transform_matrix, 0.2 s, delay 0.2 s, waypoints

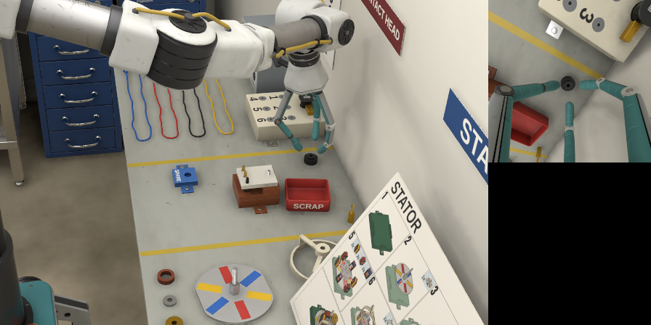R 702 -88 47, 16 -1 -99, 98 -8 16, 37, tips 0 -25 200, 22 12 199, -21 12 199. Base. Camera 165 -1340 1018, 24 76 -60, 96 -27 4
matrix: 0.083 0.984 0.157 0.702 0.997 -0.082 -0.010 -0.088 0.003 0.158 -0.988 0.047; gripper: 0.037; thumb: 0.000 -0.025 0.200; index: 0.022 0.012 0.199; middle: -0.021 0.012 0.199
base: 0.000 0.000 0.000

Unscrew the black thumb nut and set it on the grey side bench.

matrix: 0.083 0.984 0.157 0.701 0.997 -0.082 -0.010 -0.088 0.003 0.158 -0.987 0.039; thumb: 0.000 -0.025 0.199; index: 0.021 0.013 0.199; middle: -0.022 0.012 0.199
